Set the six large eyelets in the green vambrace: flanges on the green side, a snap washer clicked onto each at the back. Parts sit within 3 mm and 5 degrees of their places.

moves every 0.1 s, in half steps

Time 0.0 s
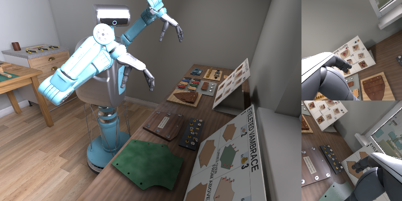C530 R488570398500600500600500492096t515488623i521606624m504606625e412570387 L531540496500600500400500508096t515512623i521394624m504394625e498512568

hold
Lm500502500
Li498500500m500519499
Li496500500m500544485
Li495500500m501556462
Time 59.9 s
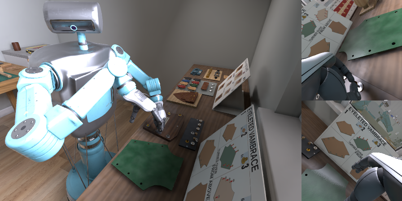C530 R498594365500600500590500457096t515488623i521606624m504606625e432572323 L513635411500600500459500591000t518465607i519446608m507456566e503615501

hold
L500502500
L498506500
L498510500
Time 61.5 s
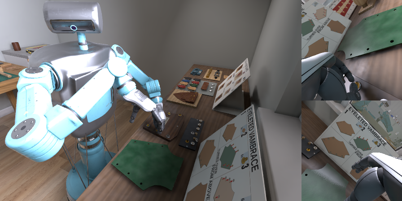C530 R498594365500600500590500457096t515488623i521606624m504606625e432572323 L512637411499600500459500591000t517465607i519445608m507456567e502615501

L502486500t500508500i499490499m500500502
L514490500500508500500t500508500i499489499
L530496500500516500500t500505500m500500502
L548498500500524498500m500501505
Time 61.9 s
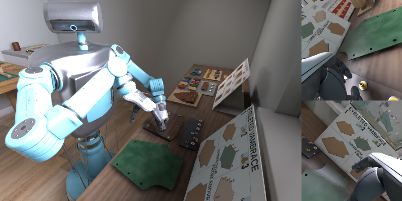C530 R498594365500600500590500457096t515488623i521606624m504606625e432572323 L517635411500600500467500594013t517473606i518434607m507456569e504613502

L558498500500528500500
L564498497500532500500m500500504
L564500497500532500500
L564500499500532500500
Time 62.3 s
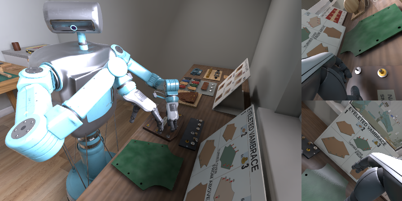C530 R498594365500600500590500457096t515488623i521606624m504606625e432572323 L530635411500600501489499599013t518472607i518433607m507456574e509607501

L564498499500532500500
L564498497498532500500
L564500497498532500500
L564500499500532498500
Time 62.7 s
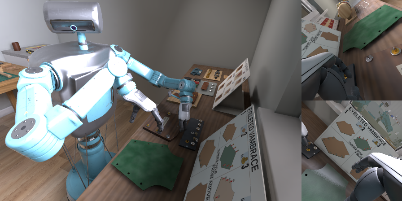C530 R498594366500600500590500457096t515488623i521606624m504606625e432572323 L544635410499600500513500599013t517472607i518433607m507456574e513601494

L564500499500532498500
L564508499500530498500
L560516500500528498500
L544524500502518498500
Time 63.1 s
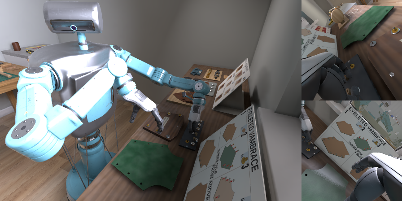C530 R498594365500600500590500457096t515488623i521606624m504606625e433572323 L556637410500600499533501594013t517472607i518433607m507456574e516592481

L524526500
L510526502
L504522500
L502516500500500500500
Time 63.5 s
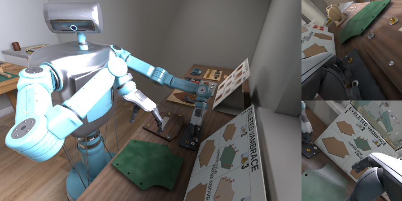C530 R498594366500600500590500457096t515488623i521606624m504606625e432572323 L558642410500600500534500594013t517472607i518433607m507456574e515589475

L502510500
L500504500
L500502500
hold
hold
